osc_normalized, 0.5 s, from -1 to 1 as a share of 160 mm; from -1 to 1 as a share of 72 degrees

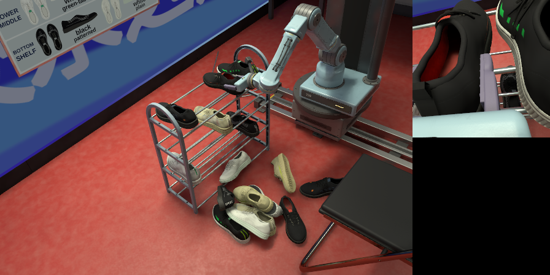R 580 -214 584, -7 -96 -27, -100 6 4, 72. Base. Camera 1738 748 1593, -51 -54 -67, -66 75 -10

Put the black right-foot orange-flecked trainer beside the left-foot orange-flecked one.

[0.016, 0.318, 0.077, 0.000, 0.000, 0.004, -0.99, 0.000, 0.000, 0.000]
